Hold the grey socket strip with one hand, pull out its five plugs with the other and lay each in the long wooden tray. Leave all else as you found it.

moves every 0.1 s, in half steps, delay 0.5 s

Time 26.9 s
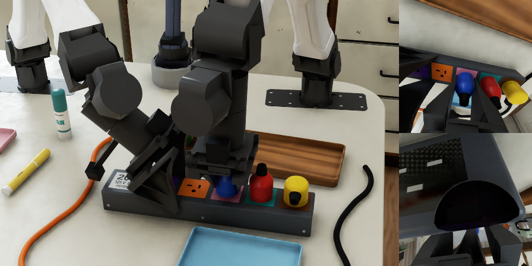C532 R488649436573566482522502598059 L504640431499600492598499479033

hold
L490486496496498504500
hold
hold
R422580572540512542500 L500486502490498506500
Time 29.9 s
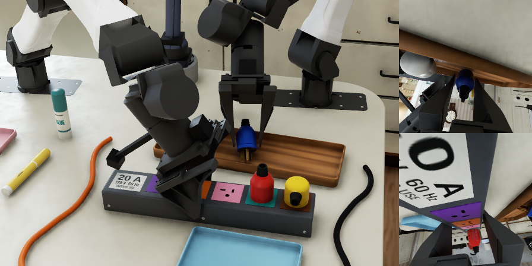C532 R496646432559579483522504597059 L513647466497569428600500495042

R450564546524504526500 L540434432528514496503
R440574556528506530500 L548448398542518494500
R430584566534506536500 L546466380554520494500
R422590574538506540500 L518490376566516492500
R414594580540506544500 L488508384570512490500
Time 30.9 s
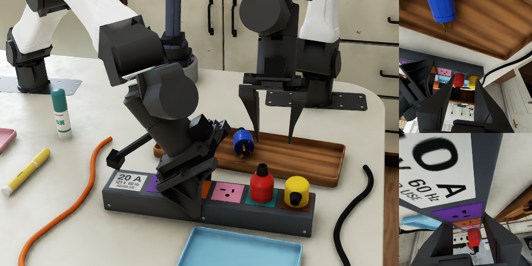C532 R495650433557581485522503598060 L521631440493593463598500482045

L498514498
hold
hold
L498502500500502500460
L498502500500502500460
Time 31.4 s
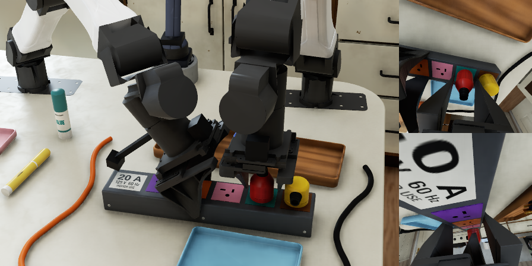C532 R495651433557581485522502598059 L517641428497600492598501479045

L500502500500500500464
hold
L500498500500500502500
L498484498500500512500
L494470496500500518500
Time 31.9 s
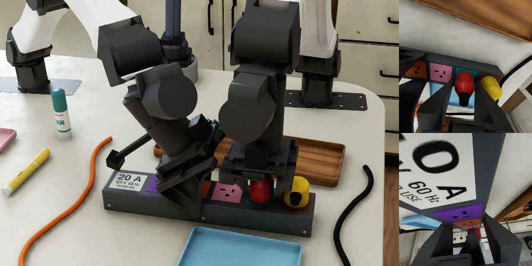C532 R495651433557581485522502598059 L516642428497600492598501479034

L496470496496502500500
L498472498492502482500
L496472498494500502500
L494472498500500528500
L496474500498500512500
L498476500492502482500
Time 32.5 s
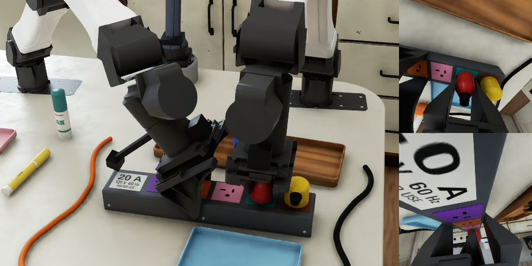C532 R495651433557581485522502598059 L516641428496600492598502479033

L496474500496500498500
L496472498502498524500
L496474500498500510500
L498474500492502480500
L500474500492500486500
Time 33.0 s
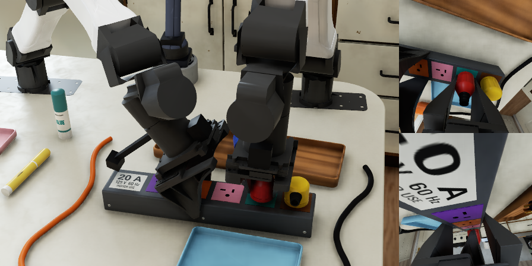C532 R495651433557581485522502598059 L516640428499600491598499478034

L498474498496500506500
L496476500500498516500
hold
hold
hold
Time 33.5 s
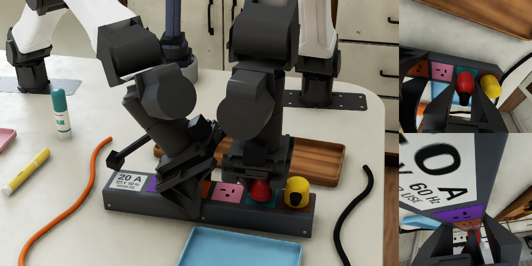C532 R495651433557581485522502598059 L516639427499600491598499478033

L494482500498500510500
L494480500500500512500
L496486500498500494500
L504492500494500474500
L504494500496500484500
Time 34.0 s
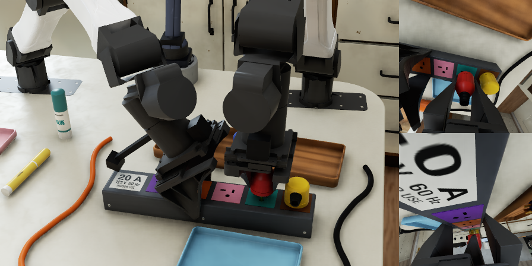C532 R495651433557581485522502598059 L516637428494599491598504479033

L498496500502500508500
hold
L498498500502500508500
hold
hold
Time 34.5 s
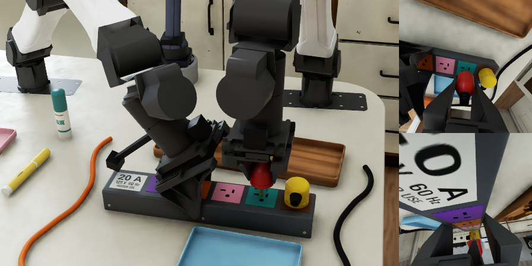C532 R495651433557581485522502598059 L516634427499599489598499479033

R428560566532506536500 L504494506490496502500
R454530544518504522500 L508490516482492502500
R478502524508502510500 L514492534472486502500
R494488508502502504500 L520500550464480500500
R494494508502502504500 L524508570458476500500
R492498508504502506515 L528512582456472498500
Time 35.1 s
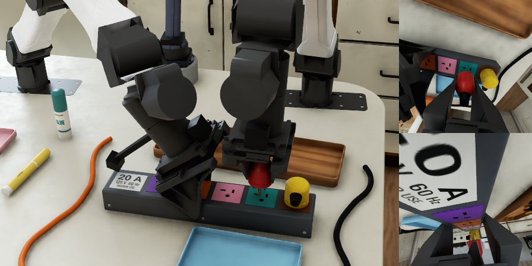C532 R495651433557580485522502598059 L516634428494599490598504479033

R490502508 L530514590454470498500
R494502508 L530516590454470498500
R508504500 L530520588456472498500
R524502494 L530524578460472498500
R538502488 L526534554468476498500
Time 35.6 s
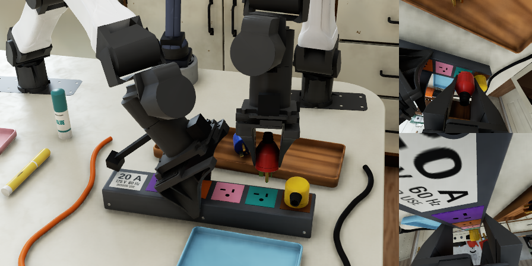C532 R497646432560578482522505598059 L519634438497593463600501492033

R548500486 L520540530476482498500
R550502484 L512538512484490498500
R544502486 L506530500492494498500
R528502492 L504518496
R512504498502500500500 L502508496498498500500
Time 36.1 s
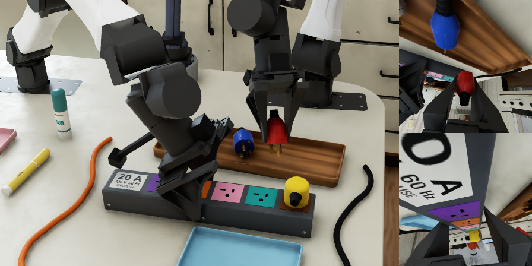C532 R499646432559579483522504597074 L526639458510575435599500515033

hold
R500502504
hold
hold
R500498502500500500460 L500498498498500500510
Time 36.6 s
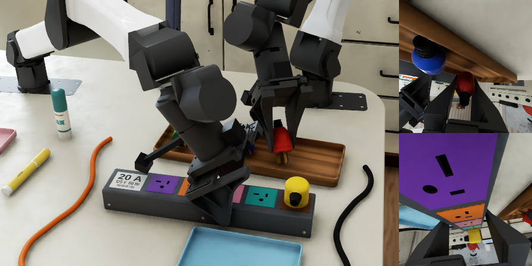C532 R509646429559579483522504597074 L528646461515569430598500521033

R500498502500500500460 L500498498498500500509
R500498500500500500460
R502498500500500500490
R500500502500502500490 L500494498
R486516510506502506490 L500472498500502500500
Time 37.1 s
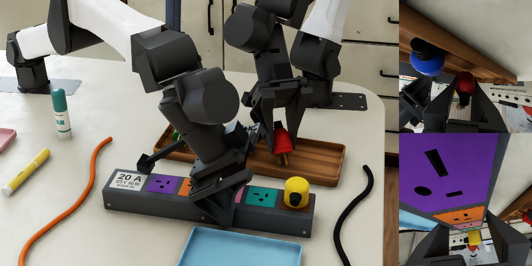C532 R509647429559579484522504598074 L528646461515569429598500521033

R474536520512502514500 L506450494506508500500
R462550532518504520500 L528438474522526502500
R448564542524504526500 L550440446538544500503
R438576554528504532500 L550452414552552500500
R430586562532506538500 L530472392562550500500
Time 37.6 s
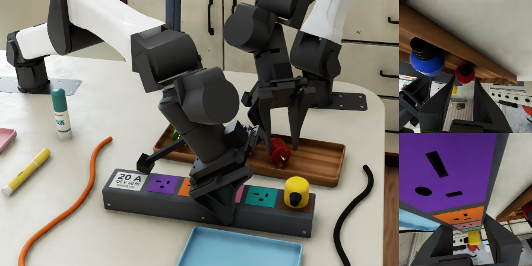C532 R508647429558579483522504597059 L528644460515569429598500521042

R420596568536506542500 L498492382566536498500
R412600572540506546500 L470504386562522494500
R406604580542506550500 L460522404552514492500
R402600584542508550500 L464538428542510492500
R400598584542508550500 L478548462526506496500
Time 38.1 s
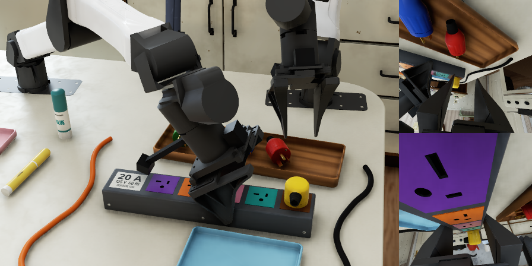C532 R507649430557580484522503597060 L535633449498586448600498494045

L490548482512502498500
L498532496
L498516498
hold
hold
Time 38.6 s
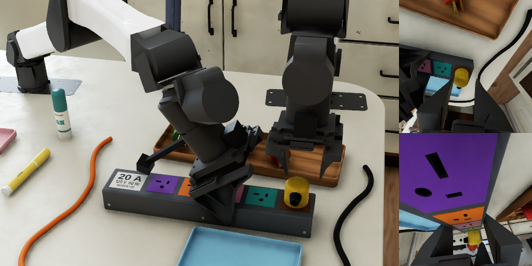C532 R507651430556582486522502598060 L530636426497599489598501478045

L500502500500500500460
L500502500500500500460
L498502500500500500461
hold
L502498498500500500500
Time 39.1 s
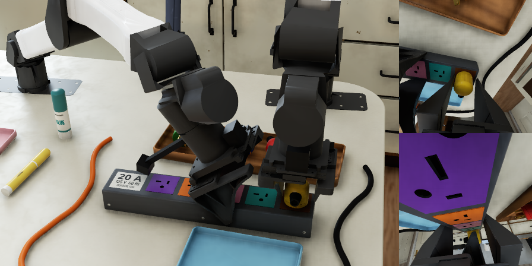C532 R507652430556581486522502598059 L529641425497600491598501478045

L498486498500500510500
L492472496500502518500
L492472496496502502500
L494476496492504484500
L494480496496502502500
L494478498502500526500
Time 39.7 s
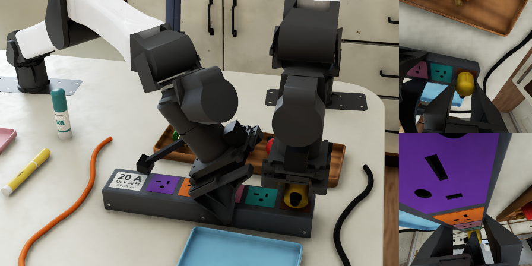C532 R507652430556581486522502598059 L529641425495600492598503478033

R400596584 L492478498498500512500
L496478498492502484500
L496476498496500498500
L494474498502500524500
L492474498498500512500
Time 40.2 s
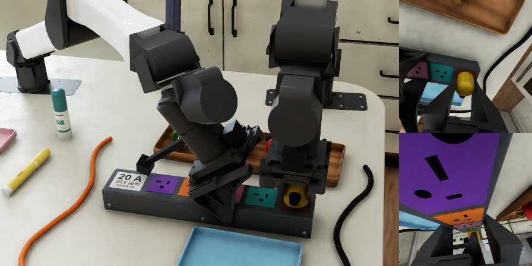C532 R507652430557581486522502597060 L528640425491599493597507478034

L496474498490502482500
L498476498492500486500
L498474496496500506500
L494476498498500516500
hold
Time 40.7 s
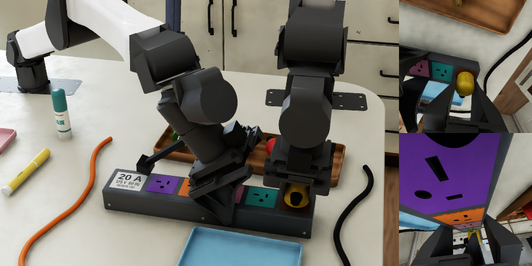C532 R507651430557581486522502597059 L528640425492599493597506477034

hold
hold
L492474500498500512500
L492472500498500514500
L492472500494500498500
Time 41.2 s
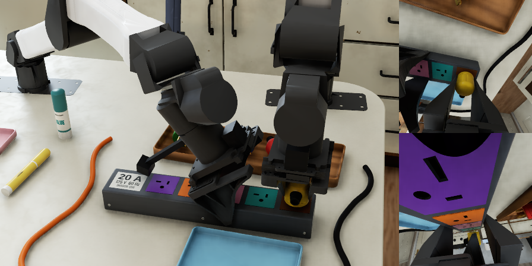C532 R507652430557581486522502597059 L528639425494600492597504477033

L494474498490502482500
L496474498496500502500
L492474498502498530500
L490476500502498524500
L492478500496500502500
L494480498492502492500
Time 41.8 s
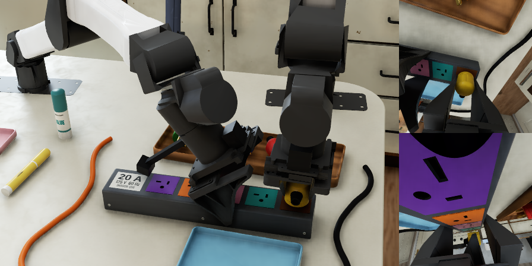C532 R507652430557581486522502597059 L528639425495600492597503477033

hold
hold
hold
R426562564530504536500 L506488512486492502500
R454528544518504522500 L516480530470484504500
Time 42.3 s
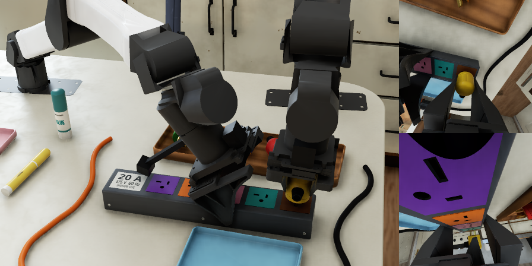C532 R507652430557581486522502597060 L528637425492599492597506477033

R478502524508502510500 L526488564454474502500
R492488506500500502500 L536506594444466500500
R492490506500500502500 L546520616440460498500
R490496508502500504515 L546526622438458498500
L542536610444460498500
